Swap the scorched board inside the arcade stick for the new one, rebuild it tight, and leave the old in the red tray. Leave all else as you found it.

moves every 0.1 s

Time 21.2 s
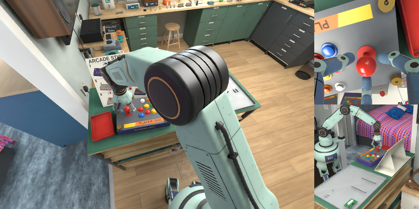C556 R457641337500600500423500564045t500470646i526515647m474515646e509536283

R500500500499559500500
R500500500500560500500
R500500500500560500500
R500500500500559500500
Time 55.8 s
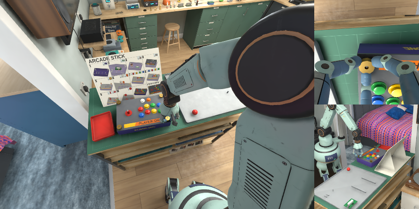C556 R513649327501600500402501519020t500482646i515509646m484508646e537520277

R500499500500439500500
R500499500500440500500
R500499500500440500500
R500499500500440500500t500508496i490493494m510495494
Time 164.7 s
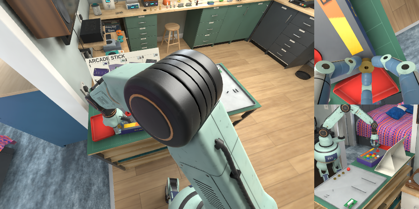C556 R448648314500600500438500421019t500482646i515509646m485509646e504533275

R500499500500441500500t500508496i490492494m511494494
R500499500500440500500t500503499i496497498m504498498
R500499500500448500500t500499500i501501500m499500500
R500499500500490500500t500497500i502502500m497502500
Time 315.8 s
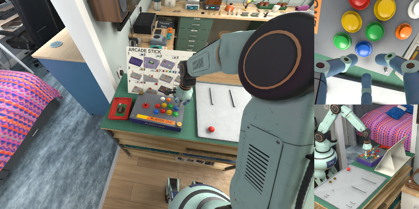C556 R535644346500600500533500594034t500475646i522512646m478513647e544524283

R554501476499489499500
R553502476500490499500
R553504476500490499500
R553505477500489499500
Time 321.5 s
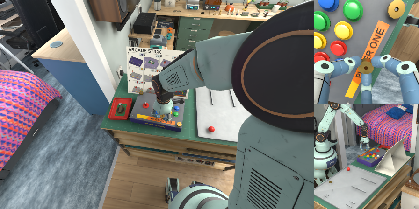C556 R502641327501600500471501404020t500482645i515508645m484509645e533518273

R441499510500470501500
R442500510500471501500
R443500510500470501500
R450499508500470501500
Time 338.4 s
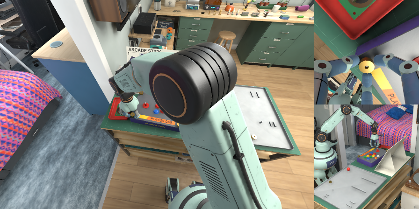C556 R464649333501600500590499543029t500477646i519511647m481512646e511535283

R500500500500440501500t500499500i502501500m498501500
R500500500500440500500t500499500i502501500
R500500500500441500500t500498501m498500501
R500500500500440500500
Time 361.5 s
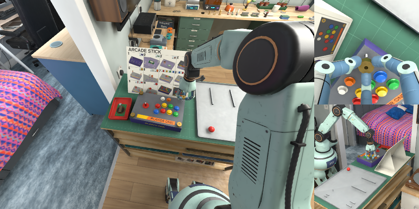C556 R538642359500600500488500401020t500482646i515509645m484509646e546528289

R499506499
R499506500
R500506500
R500506500
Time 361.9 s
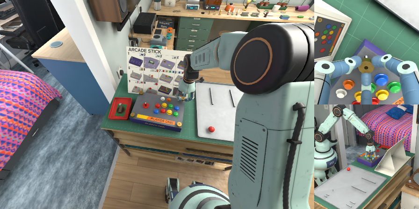C556 R537644359500600500488500401020t500482646i515509645m484509646e546530290

R500505500
R500505500
R500505500
R500505500
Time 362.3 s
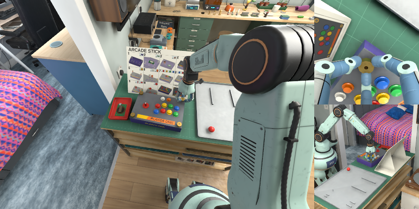C556 R537647359500600500488500401020t500482646i515509645m484509646e546531291

R500505500
R500504500
R500504500
R500504500
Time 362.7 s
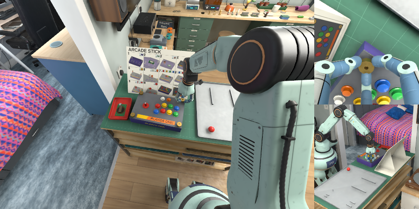C556 R537648359500600500488500401020t500482646i516509645m484509646e546531292

R500500500t500509496i491493495m511493494
Rt500510496i490493495m511492494
hold
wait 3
R500500500500525500500t500508496i492495496m509494495
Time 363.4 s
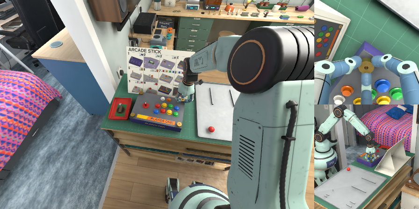C556 R538648359500600500483500401020t500482646i516508645m484509646e546531292

R500500500500550500500
R500500500500558500500t500509496i491495496m509492495
R500500500500559500500t500510496i489494495m511491494
R500500500500560500500t500511495i488493494m512490493
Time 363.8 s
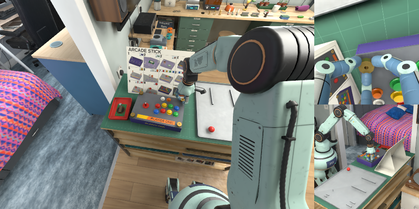C556 R537648359501600500414501449020t500482646i516509645m485509646e546531292

R500500500500560500500t500512494i487492493m513490492
R500500500500559500500
R500500500500560501500i487493493
R500500500500560501500
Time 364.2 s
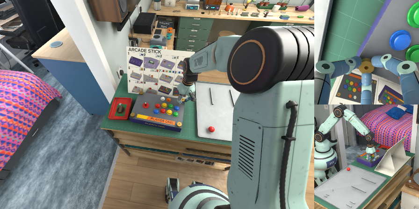C556 R537648359500600500406500535019t500483645i516509645m485509646e546531292

R500500500500561500500
R500500500499560500500
R501500500500560500500
R501500500500559500500
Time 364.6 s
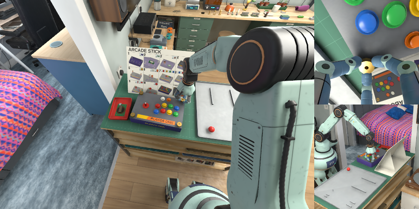C556 R537648359501600500470500595019t500483645i516509645m485509645e546531292

R500500500500559500500
R500500500500559500500
R500500499500559500500
R500500499500561500500
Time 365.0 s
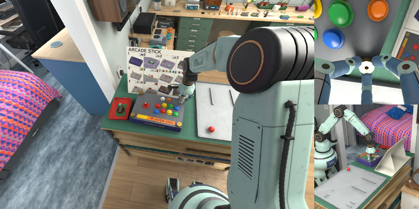C556 R537648359501600500555500583019t500483645i516509645m485509645e546532292

R501500499500561500500
R500500499500559500500t500511495m512489493
R500500499500559500500
R500500499500559500500
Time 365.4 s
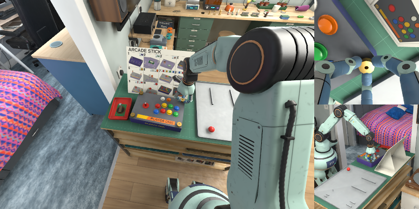C556 R537648359500600500600500509019t500483646i516509645m485509645e546532292

R500500499500561500500t500508496i490494495m509491495
R500500499500560500500t500503499i496498499m503497499
R500500499500552500500t500499500i501501500m499501500
R500500500500510500500t500497500i503502500m497502500
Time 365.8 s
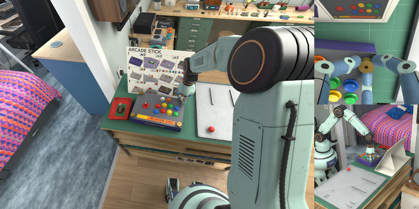C556 R538648359500600500578500438023t500480646i517509646m484510646e546531292

R500500500500466500500t500497500i503503500m496502500
R500500500500445500500
R500500500500441500500i501501500m498501500
R500500500501439500500t500498500i501500500m498501500
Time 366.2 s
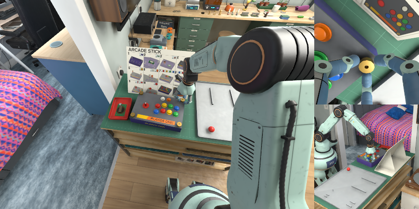C556 R538648359500600500599500513029t500478646i520511646m481512646e546531292

R500500500501440500500i502501500
R500500500500440500500t500497500m498501500
R500500500500441500500i502501501m498501501
R500500500500441500500
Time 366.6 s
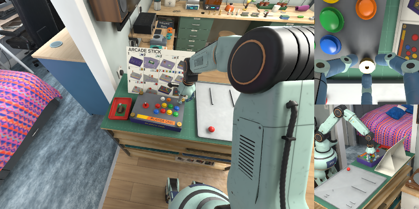C556 R538648359500600500552500585034t500475646i522512646m479513646e546531292

R500500500500440500500
R500500500500439500500
R500500500500440500500
R500500500500440499500
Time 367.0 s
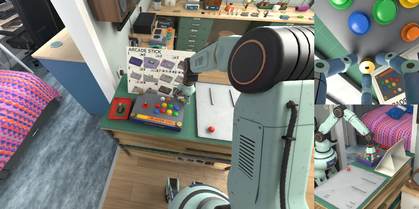C556 R538648359500600500465500594035t500475646i522512647m478513647e546531292

R500500500500440499500
R500500500500441500500
R500500500500441500500
R500500500500441500500
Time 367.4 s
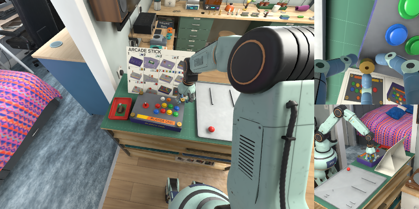C556 R538648359500600500405500531035t500475646i522512647m478513647e546531292

R499500500500440500500
R500500500500440500500
R500500500500440500500
R500500500500440500500
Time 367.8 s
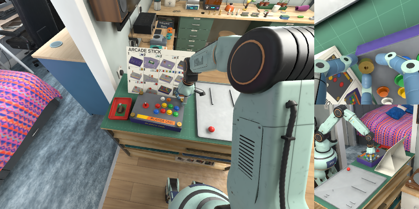C556 R537648359500600500417500445035t500475646i522512647m478513647e546531292

R500500500501441500500t500504501i495498500m505497500
R500500500501441500500
R500500500500445500500t500504501i495497500m505497500
R500500500500465500500t500506500i495497500m504497500
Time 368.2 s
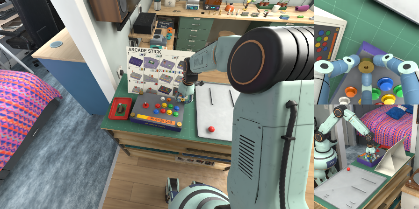C556 R537648359500600500484500401025t500479647i517510647m483510647e546531292

R500500500500487500500t500505498i495497498m505497498
Rt500509496i489494495m511494495
Rt500509495i489493493m513493493
R500500500500505500500t500509496i489494494
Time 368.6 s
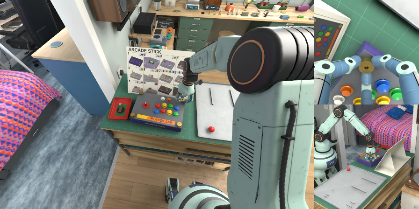C556 R537648359500600500488500401020t500481646i515509646m484509646e546531292

R500500500500525500500
R501499500500547500500
R501499500500558500500t500509496i489494494
R500499500500560500500t500510495i487493493m514493493
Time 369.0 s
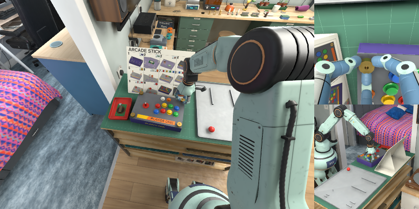C556 R538648359500600500427500431020t500482646i515509646m485509646e546531292

R500499499500560500500t500512495i485492492m515492492
R501499499500559500500t500512494i485491491m516491491
R501499499499560500500
R500499499499560500500
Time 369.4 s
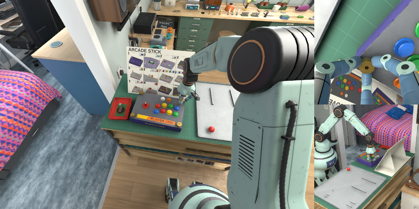C556 R538649359500600500401500514019t500482646i515509646m485509646e546531292

R500499499500560500500
R500499499500560500500
R500499499500559500500
R500499499500559500500
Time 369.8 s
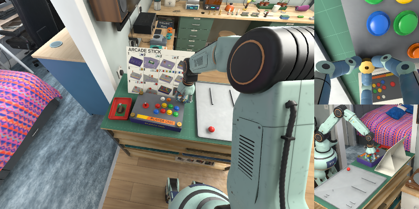C556 R538649359501600500449500586019t500482646i515509646m485509646e546531292

R500499499500560500500
R500499500500560501500
R500499500500560501500
R500499500500560500500
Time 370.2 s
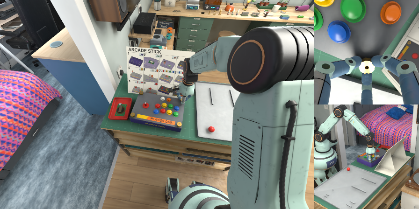C556 R538649359500600500535500594019t500482646i516508646m485509646e546531292

R500499500500560500500t500511495i484492491
R500499500500560500500
R500499500500560500500
R500499500500559500500
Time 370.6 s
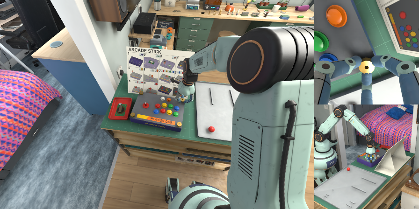C556 R538649359501600500595499531019t500482646i516508646m485509646e546532292

R500499500500560501500
R500499500500560500500t500509496i487494494m512493494
R500499500500560500500t500503499i496498498m504498498
R500499500500552500500t500499500i501501500m499501500
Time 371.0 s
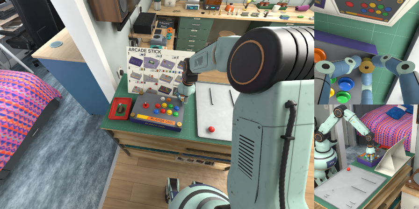C556 R538649359500600500584500446021t500481646i516509646m484509646e546532292

R500499500500510500500t500497500i503502500m497501500
R500500500500466500500t500495500i504502500m496502500
R500500500500444500500t500494500i505503500m495503500
R500500500500439500500t500496500
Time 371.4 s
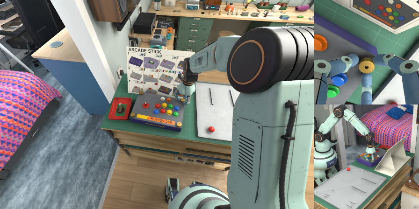C556 R537648359500600500600500491032t500475647i521511646m480512646e546531292

R500500500500440500500
R500500500500440500500
R500500500500440500500
R500500500500440500500
